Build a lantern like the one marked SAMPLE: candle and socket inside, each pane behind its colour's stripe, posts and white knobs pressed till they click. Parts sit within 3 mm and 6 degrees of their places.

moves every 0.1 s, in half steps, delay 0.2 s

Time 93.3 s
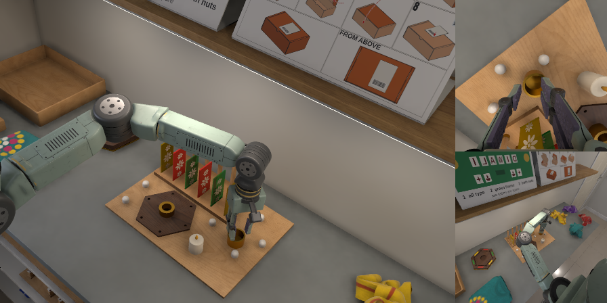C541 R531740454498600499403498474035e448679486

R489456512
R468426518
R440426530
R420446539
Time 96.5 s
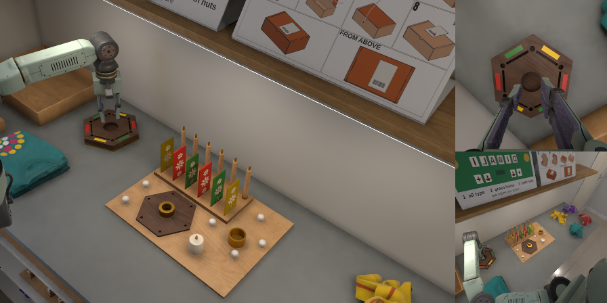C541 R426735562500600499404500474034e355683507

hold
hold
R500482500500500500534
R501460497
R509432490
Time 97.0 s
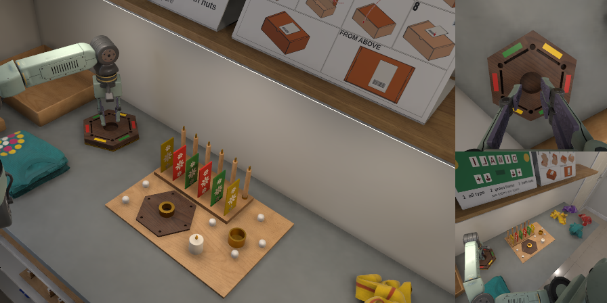C541 R426737562500600500404500474034e355685507

R520414480
R537416461
R554430443500500500500
R568454427
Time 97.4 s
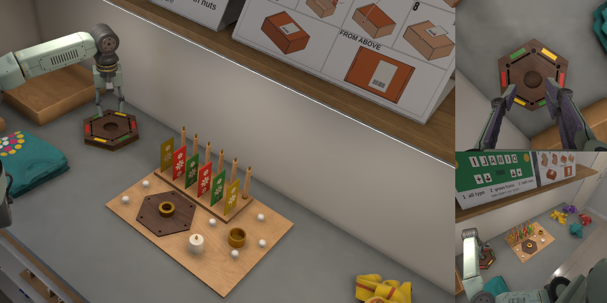C541 R428724560500600500404500474056e357678507

R574474421
R579488417
R582494414
R580498414
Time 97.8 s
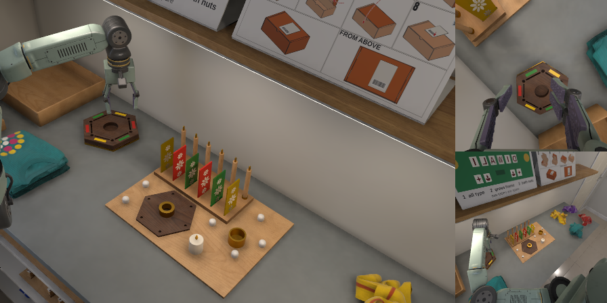C541 R441713546500600500404500474068e362672507

R578500415
R582500414
R582500414
R580500414
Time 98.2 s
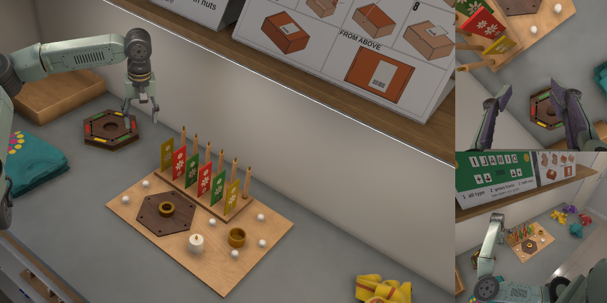C541 R458713528500600500404500474068e372669508

R580500414
R579500417
R580500414
R578500415
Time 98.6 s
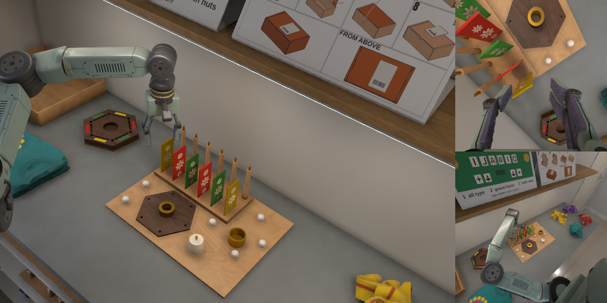C541 R475713510500600500404500474068e387667508

R580498414
R581498416
R579500417
R580500414
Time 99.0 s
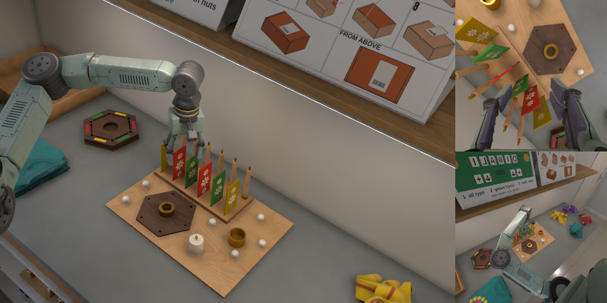C541 R492712492500600500404500474068e405665505

R579500412
R579506412
R579514417
R573530423
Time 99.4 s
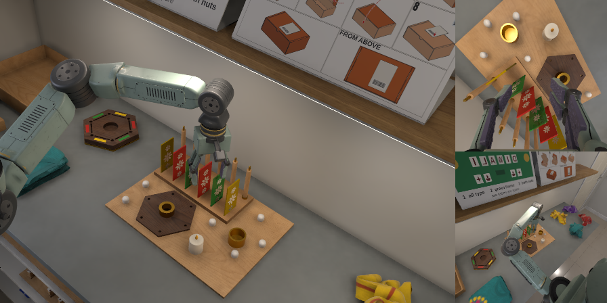C541 R509712474499600500404499474068e424664498

R566548430
R550570448
R533582467
R518574485
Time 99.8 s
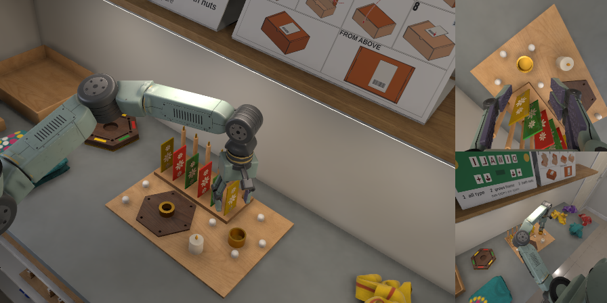C541 R525718457499600500404499474068e441667487

R505554496
R500528500
hold
hold
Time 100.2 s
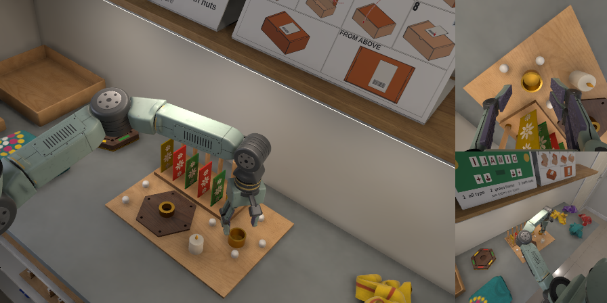C541 R530733452499600500404500474068e446674486

hold
R498516501
R498534501
R499544503
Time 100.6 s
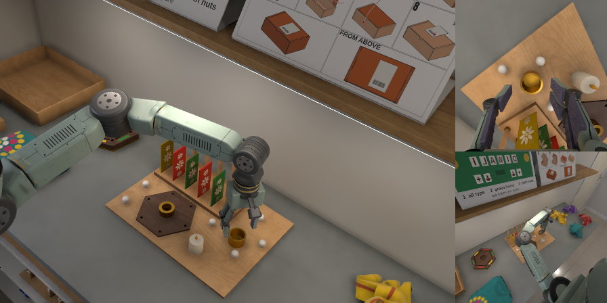C541 R530734452500600500404500474068e446675486

R500540500
R500526500
hold
R500500500
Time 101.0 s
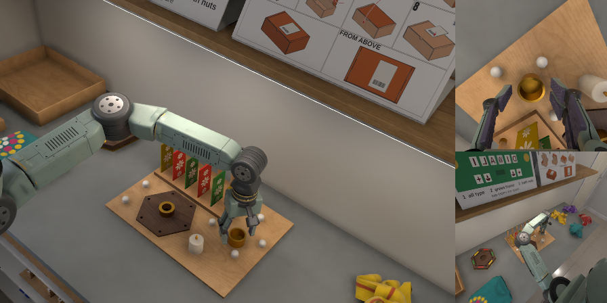C541 R529743453500600500404500474068e446679487

R500498500500500500466
hold
hold
hold
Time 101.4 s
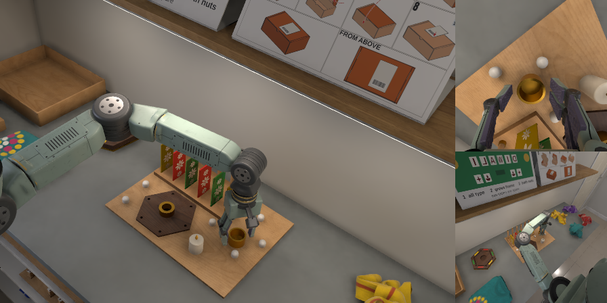C541 R529743453500600500404500474064e446679487

hold
hold
hold
hold
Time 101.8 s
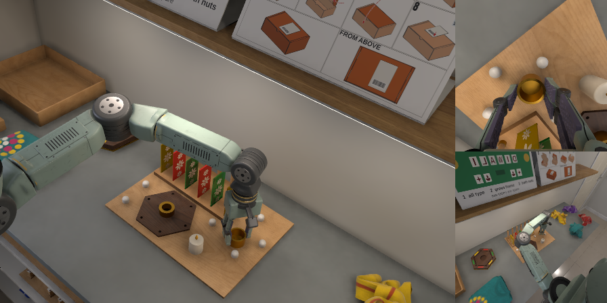C541 R529743453500600500404500474047e446679487

hold
hold
R498482501
R494462502
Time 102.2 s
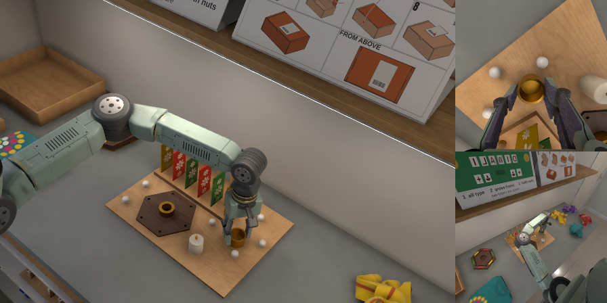C541 R529743453500600500404500474046e446679487

R480446509
R462440520
R437450533
R414466545
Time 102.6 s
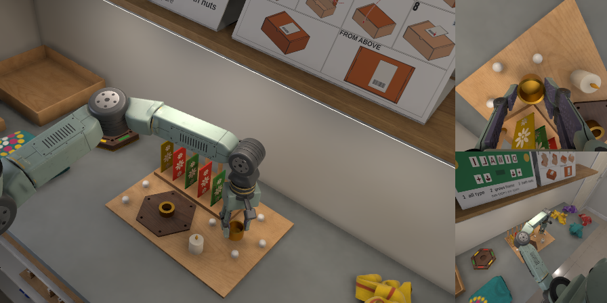C541 R527735454500600500403500474046e444676488

R404484551
R400494553
R398496553
R396496554
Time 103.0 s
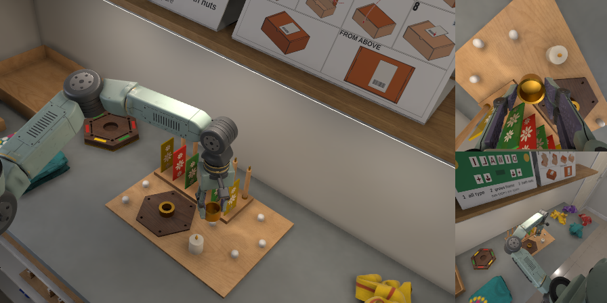C541 R509729463501600500404501474046e428670498

R398496553
R397498556
R400496559e387496517
R404496564
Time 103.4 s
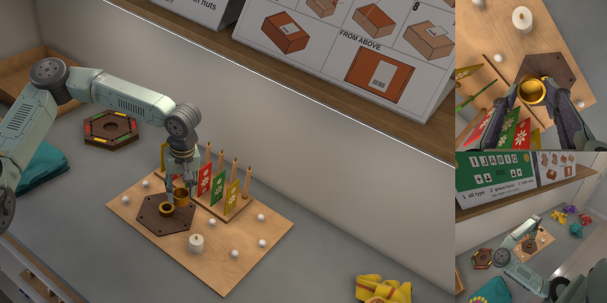C541 R487728474501600500404501474046e405669506

R411496572
R416498581
R426498590
R434496596
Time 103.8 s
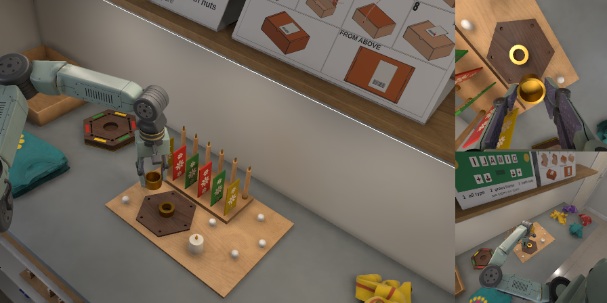C541 R467727488500600500403500474046e382669509

R441496602
R446496600
R448498603
R448498603
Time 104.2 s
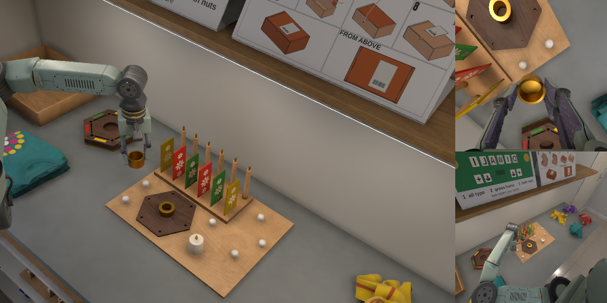C541 R454726508500600499403500474046e365673508

R449496601
R449496601
R449496601
R448498605
